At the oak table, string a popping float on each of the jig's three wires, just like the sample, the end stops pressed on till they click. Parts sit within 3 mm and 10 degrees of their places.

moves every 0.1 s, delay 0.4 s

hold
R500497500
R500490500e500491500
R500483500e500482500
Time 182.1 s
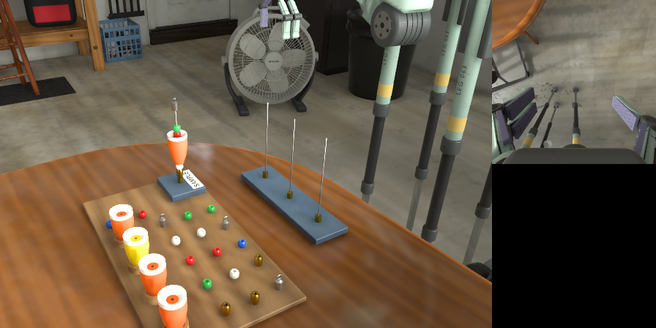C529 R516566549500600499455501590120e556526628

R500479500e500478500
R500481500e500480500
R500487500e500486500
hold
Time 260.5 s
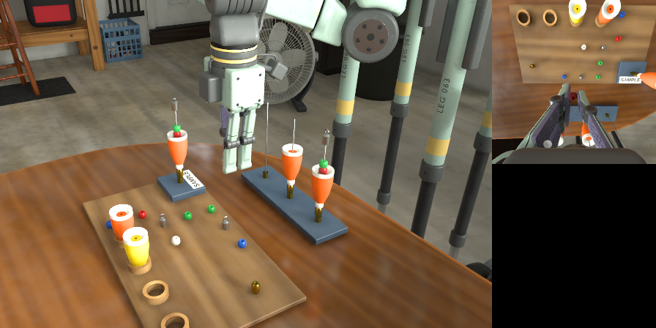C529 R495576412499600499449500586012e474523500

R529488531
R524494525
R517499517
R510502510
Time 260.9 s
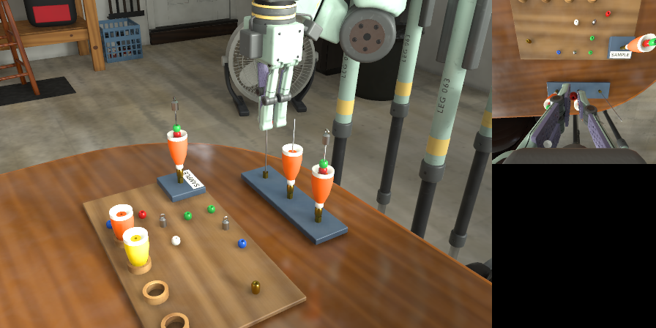C529 R510566428499600499449500586012e478517511

R504502504
R501501501
hold
hold
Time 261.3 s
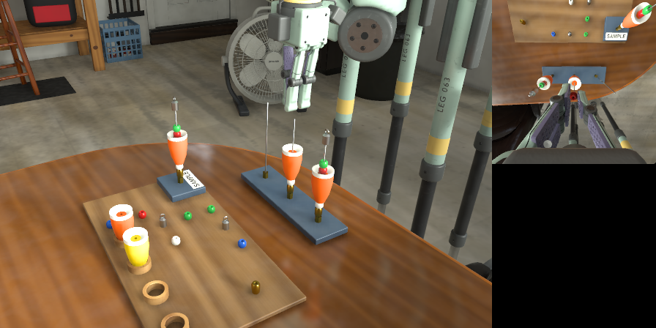C529 R518565436499600500450500586012e479516516

R500507501
R500514501
R500514500
R500511499
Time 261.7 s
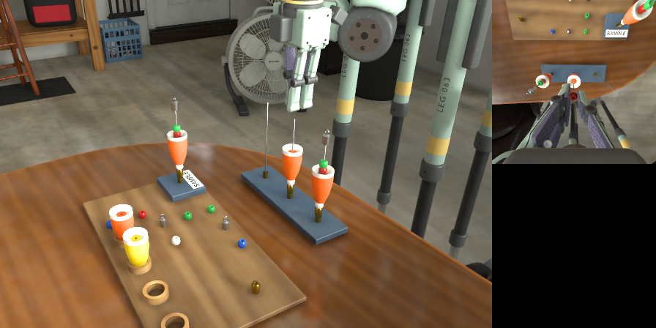C529 R518565436500600500450500586012e479516516

R500512500
R500516500
R500518500
R500517500
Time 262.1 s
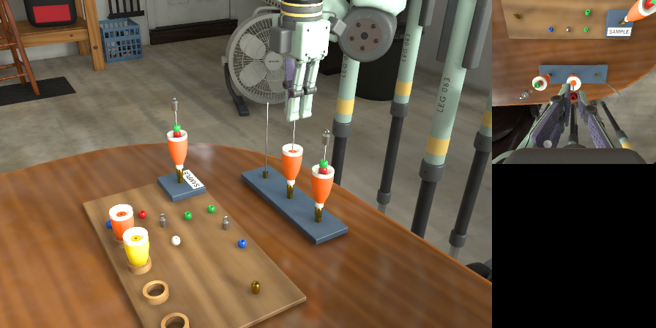C529 R518571436500600500450500586012e478519516

R500517500
R500516500
R500513500e500501501
R500509500500500500515e500500501
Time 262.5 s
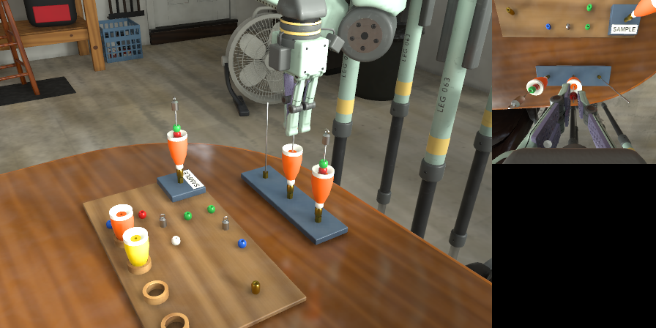C529 R518578436500600500450500586012e477522516

R500505500
hold
hold
hold
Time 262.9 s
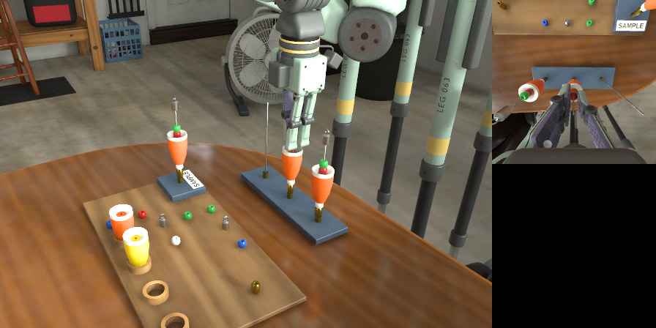C529 R518584436500600500450500586013e476523516

R491499496
R480498490
R469499487
R461503486
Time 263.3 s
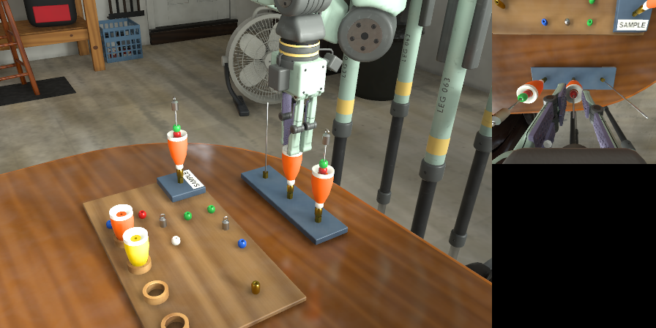C529 R518585436500600500450500586027e476523516

R459510488
R460518491
R464525494
R466529496
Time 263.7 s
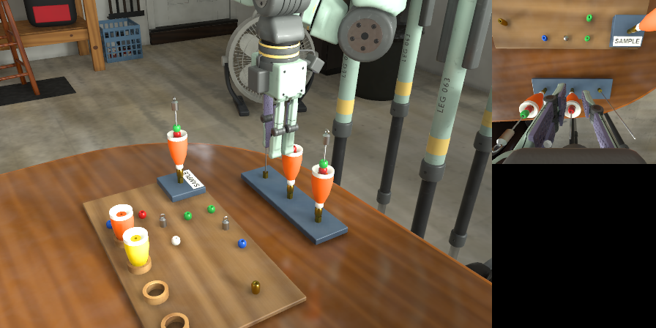C529 R505585431501600500450500586027e475526516

R473529496
R478527497
R486518498
R492511499
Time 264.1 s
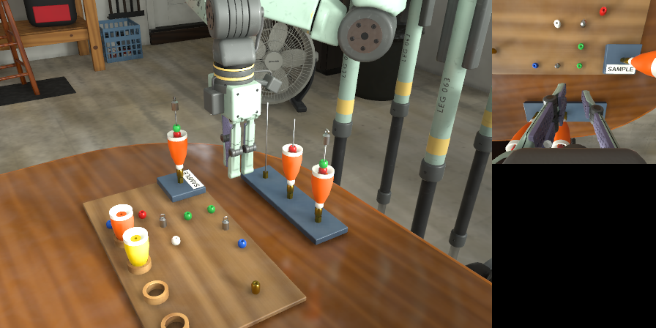C529 R489595428501600501450500586027e474533517

hold
hold
R500500500
hold
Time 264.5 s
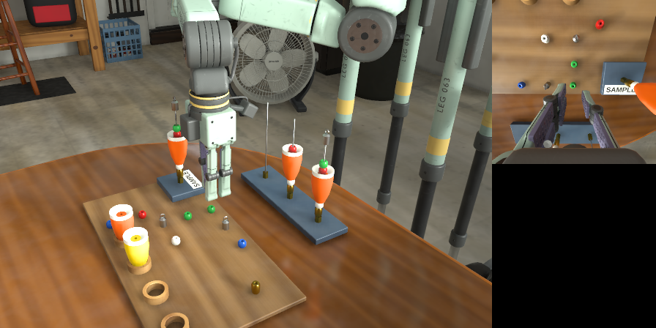C529 R482603427501600500450500586027e473538516

R500502500
R500511499
R500521499500500500497
R499520499
R500513500
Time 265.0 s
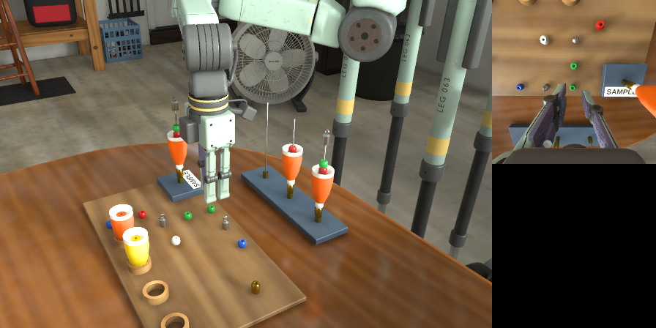C529 R482604427500600500450500586027e473538516

R500507500
R500502500
hold
R500499500500500500486
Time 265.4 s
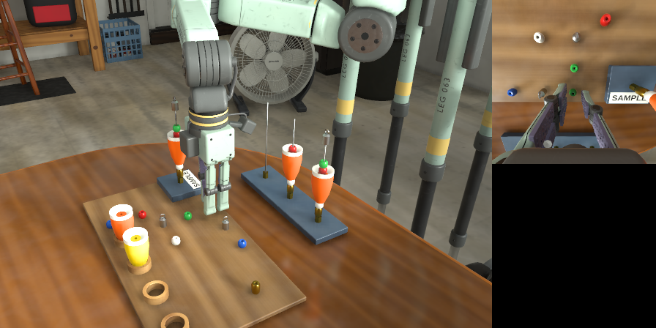C529 R482611426500600500450500586024e472542516

R500500500
R500501500
hold
hold
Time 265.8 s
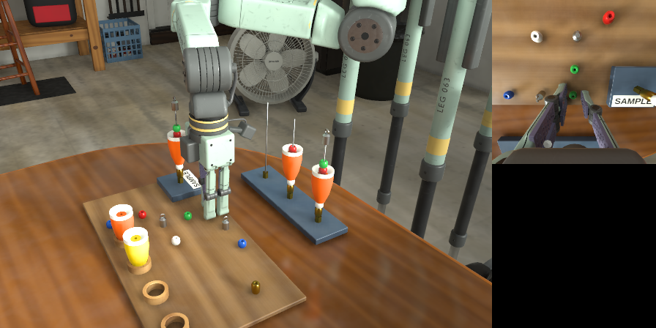C529 R482612427500600500450500586024e472542516

hold
hold
hold
R501490500
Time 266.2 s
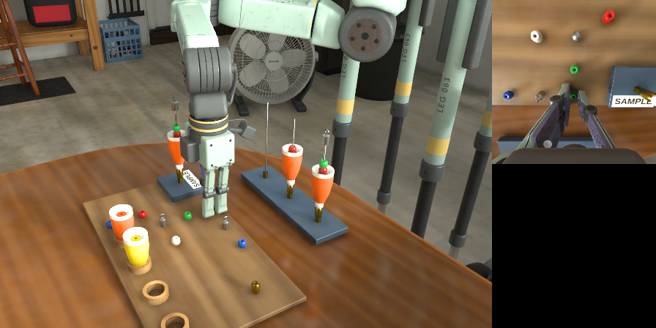C529 R482612427500600500450500586012e472542516

R502478501
R505467502
R510460502
R515458504
R518460505
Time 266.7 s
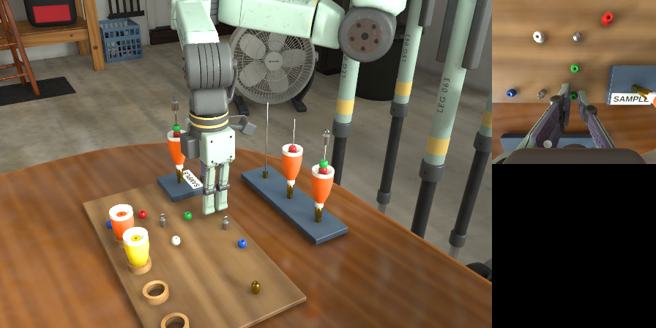C529 R482608427500600500450500586012e472540516

R522462506
R526464507
R528467507
R530468508
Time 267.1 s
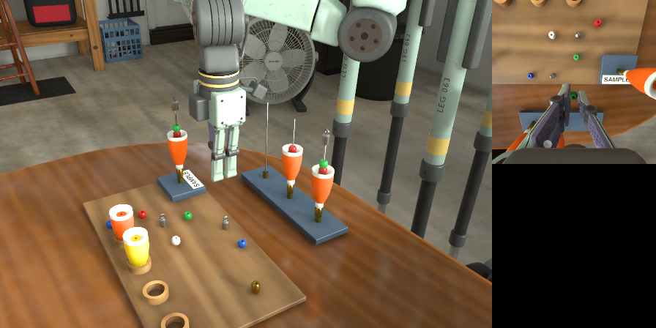C529 R488590428500600500450500586012e474531518

R532471508
R533474509
R533479509
R529486508
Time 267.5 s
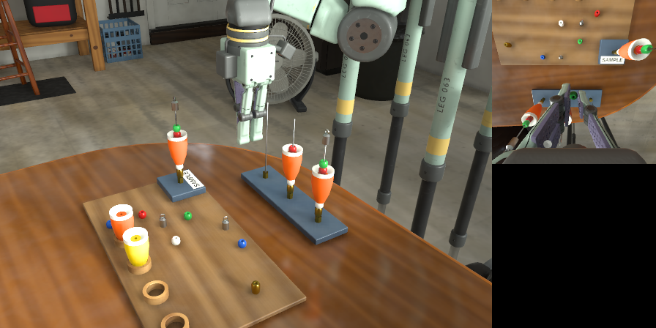C529 R501574431500600500450500586012e477522518

R520495505
R513501503e502495499
R506502501
hold
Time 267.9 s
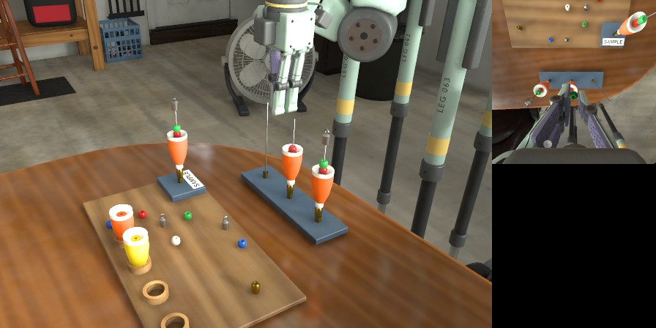C529 R514565435499600500450500586012e480516518

R500501500
hold
hold
hold
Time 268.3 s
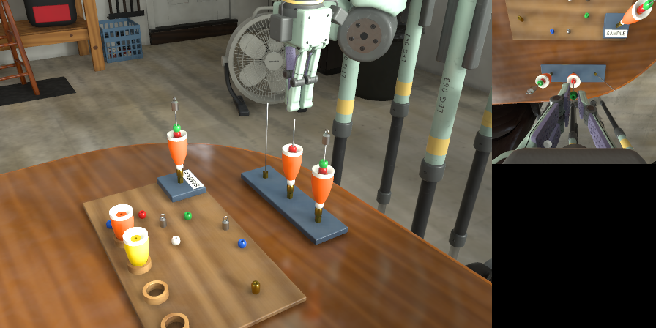C529 R518565436500600500450500586012e480514517

R501507500
R501513500
R501513501
R500511500
R500513500
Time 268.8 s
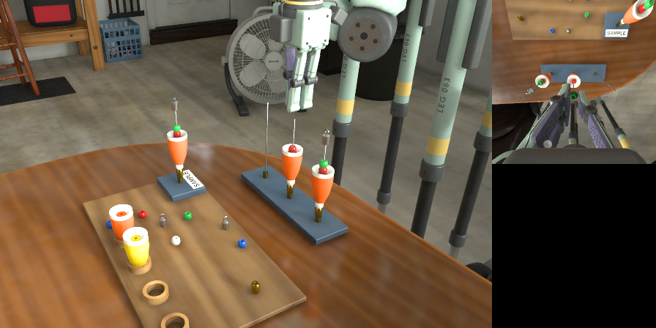C529 R518566436500600500450500586012e480515517

R500517500
R500522500
R500524500
R500519500
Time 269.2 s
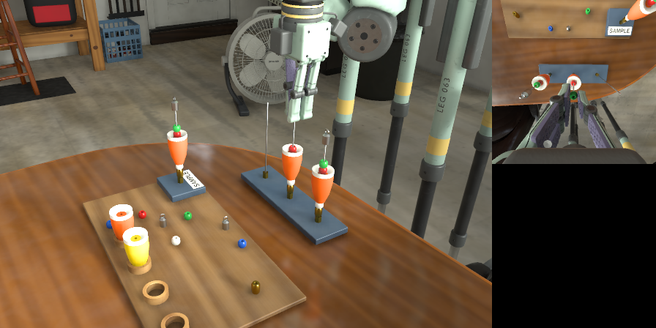C529 R518572436500600500450500586012e479517517

R500511500499500500515
R500505500
R500502500500500500500
hold
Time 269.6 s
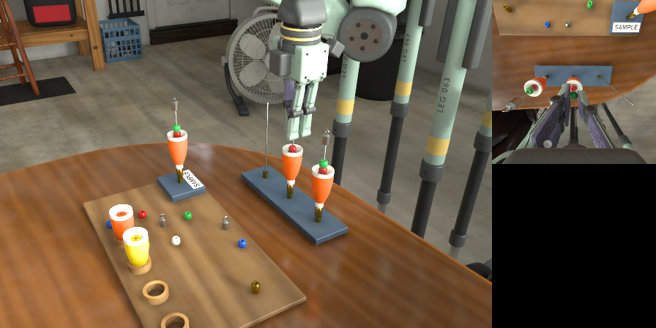C529 R518581436500600500450500586012e477521516

hold
hold
hold
hold
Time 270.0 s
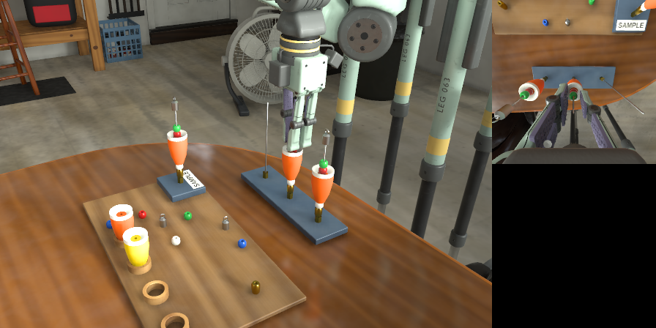C529 R518583436500600500450500586027e477521517

R491499495
R481499489
R474503483500498500500e497504494
R470508479500495500500e496505489
R470513478500494501500e494510486
R470518477500495501500e493513485
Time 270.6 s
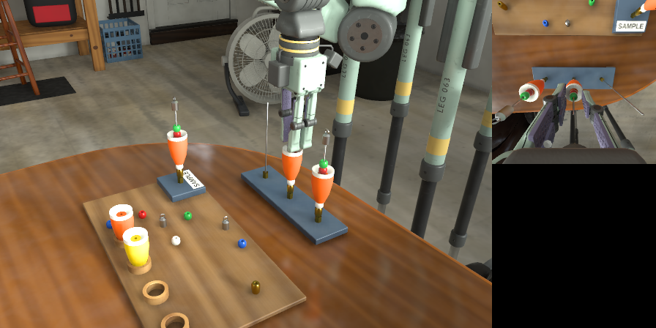C529 R515583435500600500450500586027e477522516

R472523478500495501500
R475525479499494501500
R478525481499494500500
R481525484499495500500
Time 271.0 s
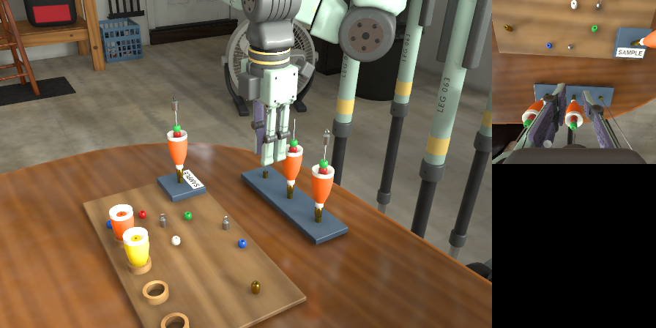C529 R503587426500600501444500583027e474526510

R487520489499495501500
R492513493500494501500
R496506496
hold
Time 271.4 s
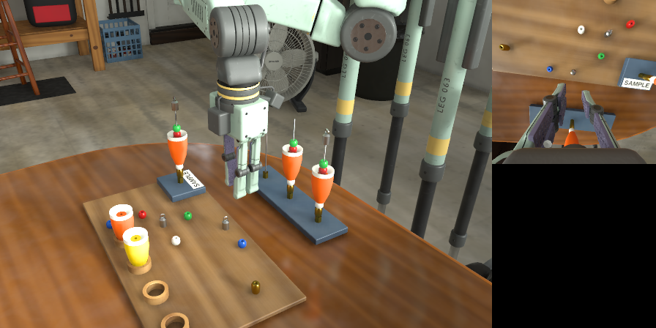C529 R492598417501600501437500578027e472533504

hold
R500500500
hold
hold
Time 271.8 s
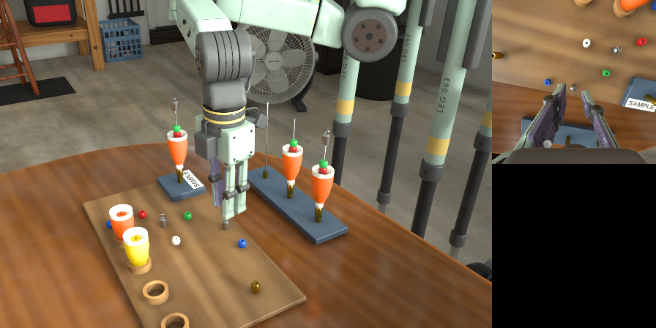C529 R489603414500600501433500574027e471536502

R500512500
R500523500500500500497
R500521500
R500513501499500500473
R500507500
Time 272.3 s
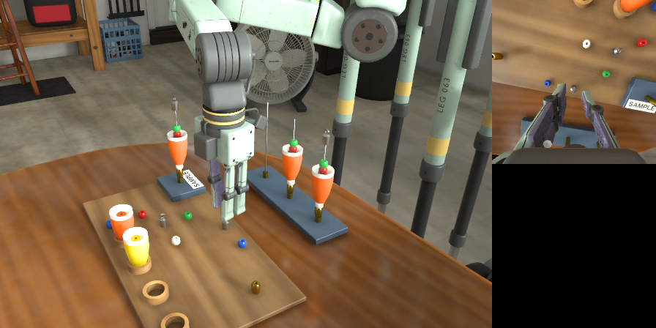C529 R489605414500600500433500574027e471537502

R500503500500500500500
hold
hold
R501489501
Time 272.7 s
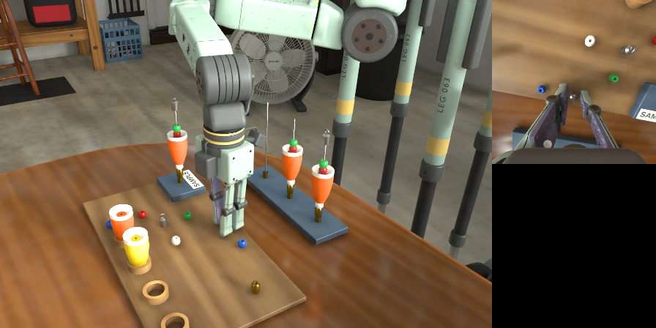C529 R489612414500600500433500574014e470540502

R501479501500501500500
R503474502500508500500
R504475503500515500500
R505475504500518500500
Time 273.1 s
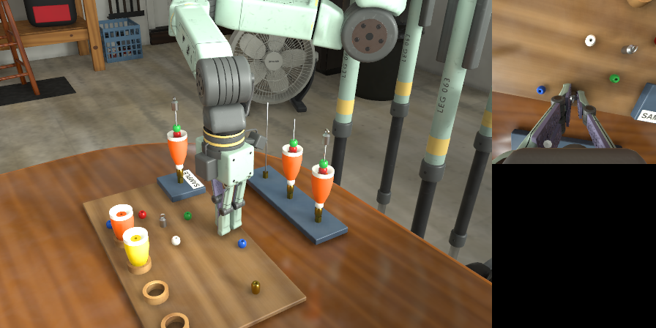C529 R489611414500600500433500574009e470539502

R506476505500519500500
R508477505500519500500
R509477506500519500500
R510478508500519499500
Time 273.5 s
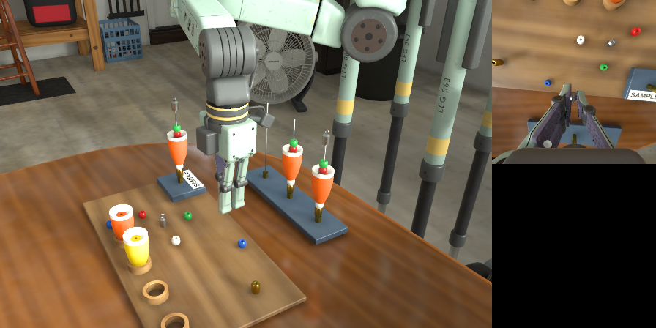C529 R490599416500600500448500585008e472533504

R510478509500518499500
R512479508501518500500
R513480509501519500500e504490505
R513481509500518499500e500502506
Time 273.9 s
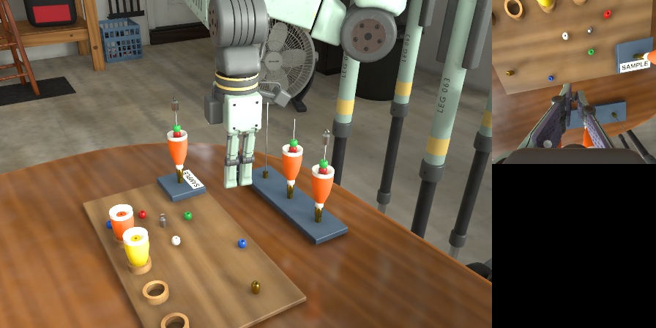C529 R494589418500600499475500597008e474525507

R513481510500518499500e502497507
R514482511500519500500e504492506
R515482511500519500500e501500505
R515483511500518500500e502498505
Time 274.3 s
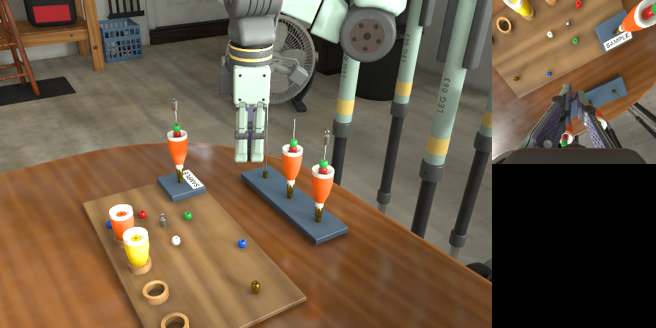C529 R500580422500600500502500600008e476521509

R515485511501518499500
R516485512501518499500e506489507
R517485513500519500500e502498505
R517488513500519500500e502498505
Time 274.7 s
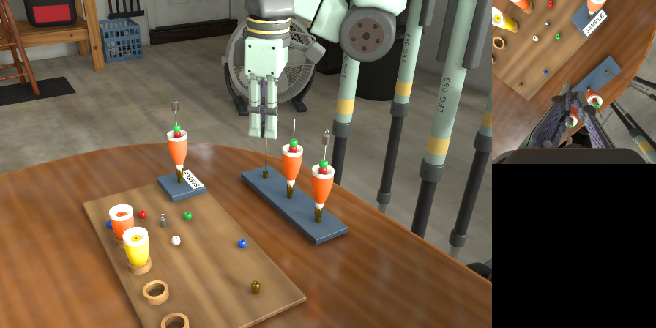C529 R506572427500600499531501595008e477519512

R517492513500519499500e505493507
R514497510500518500500e501500503
R509501507500517500500e498505500
R505502503500511499500
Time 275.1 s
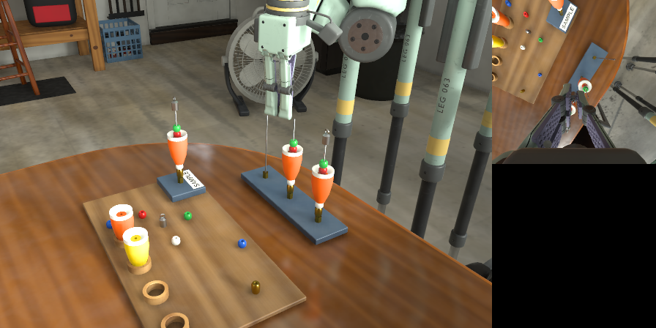C529 R514566433500600500556500583008e479516515

hold
R500501500
hold
hold
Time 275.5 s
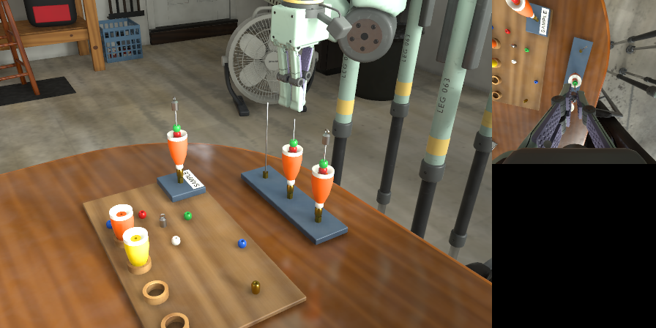C529 R518565436500600500574500567008e479516517

hold
R500507500
R501514500
R501514500
R500510500
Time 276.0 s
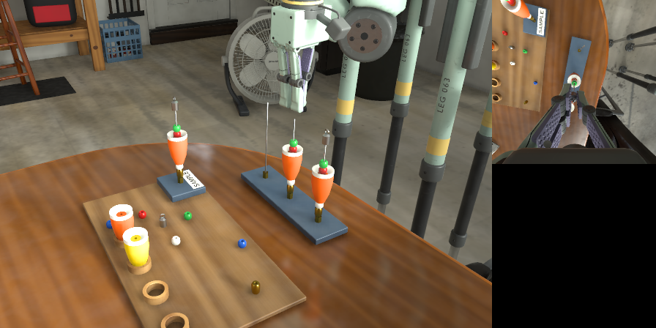C529 R518566436500600500574500567008e479517517

R500509501
R500509500
R500509500
R500509500
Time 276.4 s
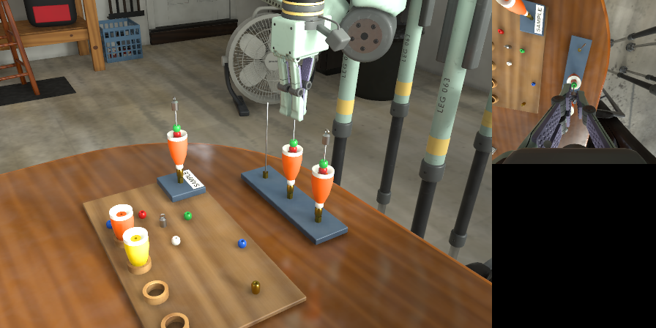C529 R518570436500600500574500567008e478519516

R500509500
hold
R500505500
R500501500
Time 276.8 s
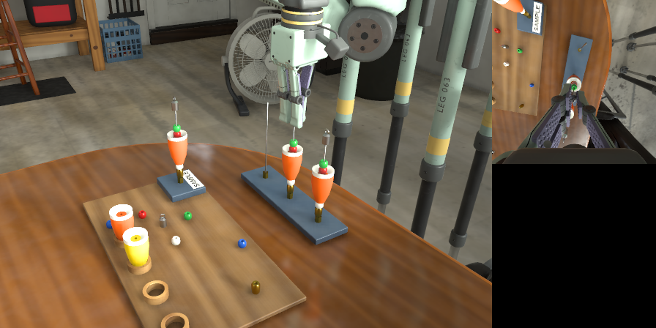C529 R518573436500600499574500567008e478519517

R500500500
R500499500
hold
hold
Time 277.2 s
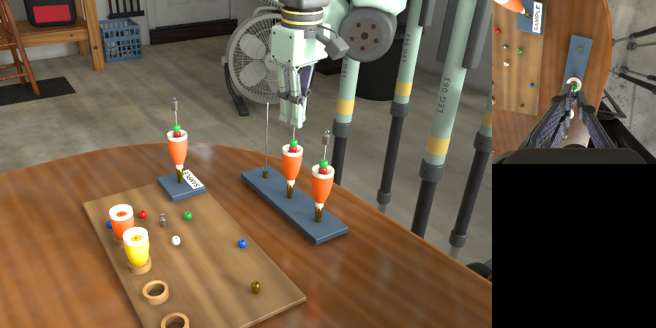C529 R518573436500600500574500567008e478519517

R500499500500500500518
hold
hold
hold
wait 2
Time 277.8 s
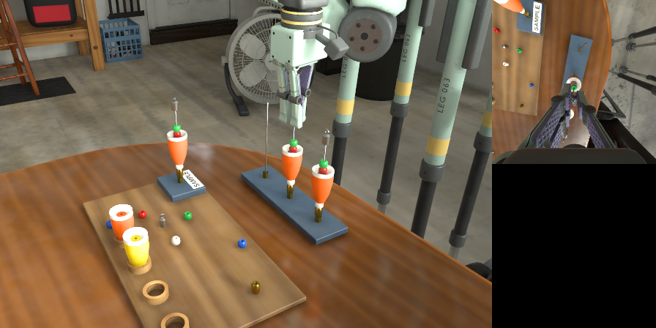C529 R518573436501600500574500567014e478519516

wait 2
R500490498
R500479495500499500500
R501477487500493501500
R501482478500486500500
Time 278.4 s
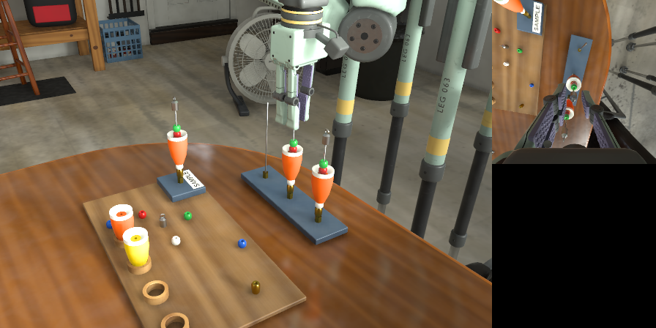C529 R518572436500600500574500567027e478519517

R499492470500482500500
R498503468500482500500
R497510468500482500500
R495514469500482500500
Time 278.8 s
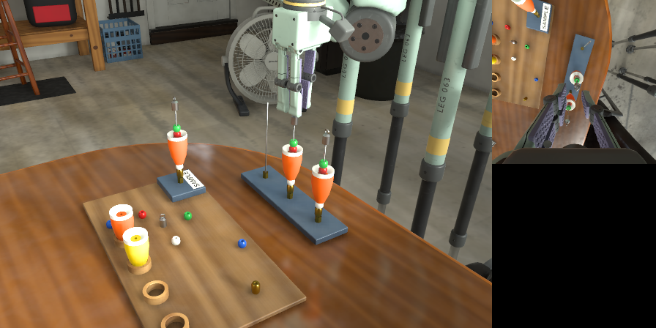C529 R518564430500600500566500575027e478516510

R494518471500482501500
R493520472499482501500
R493521472499482500500
R492521474499483500500
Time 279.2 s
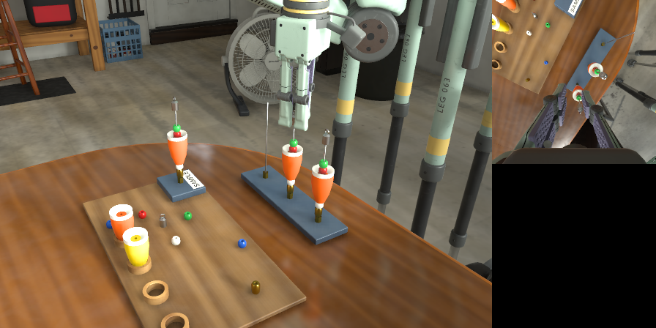C529 R517567416501600501543499590027e475520495

R491522474499482500500
R490522475499482500500
R490522476500482501500
R490523476500482501500
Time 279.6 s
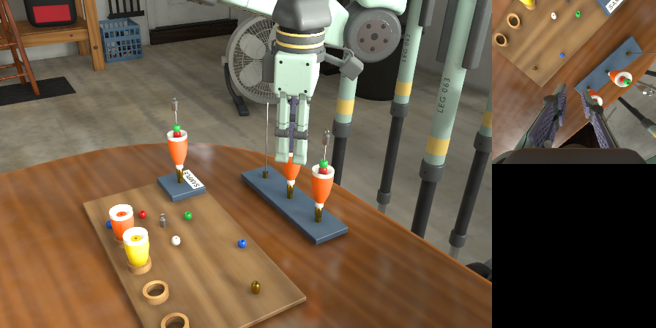C529 R514576405500600501518499598027e474527484

R490523477499482500500
R489524478499482500500
R488524478499483501500
R488524477499482500500
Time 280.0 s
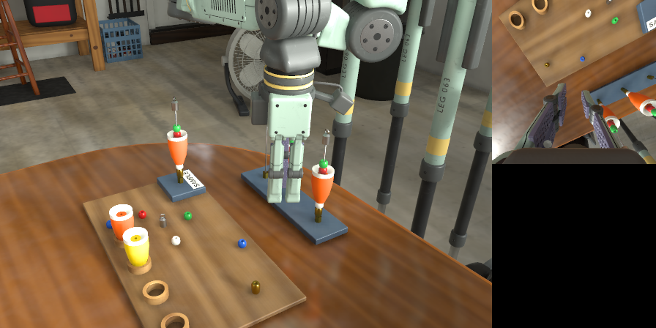C529 R509586394500600501490499600027e474534475

R488524478499482500500
R489522480500484501500
R493515485499490501500
R496509491499496500500
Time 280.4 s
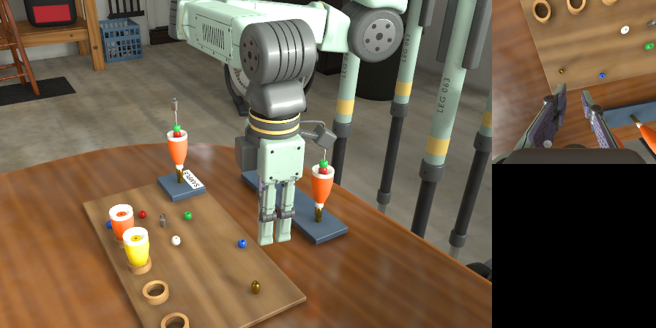C529 R504596384501600500464500593027e474541468

R498504496
hold
hold
hold
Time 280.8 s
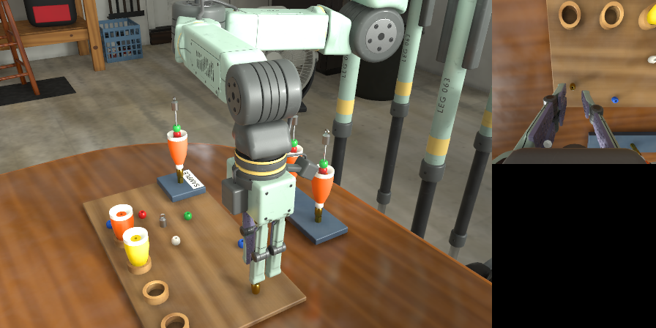C529 R501603377500600500449500586027e476545464

hold
R500510500
R500519500500500500497
R500519500
R500513500500500500483
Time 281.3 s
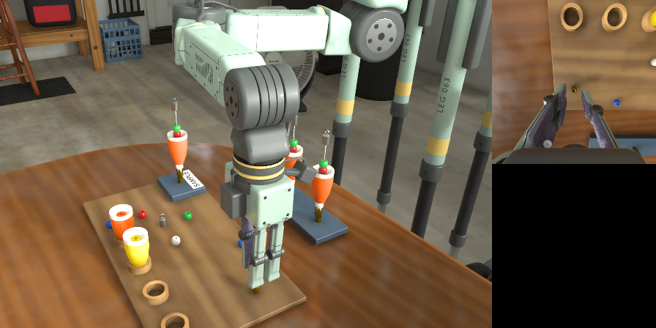C529 R501604377500600500449500586027e476545464

R500507501
R500504500
hold
hold
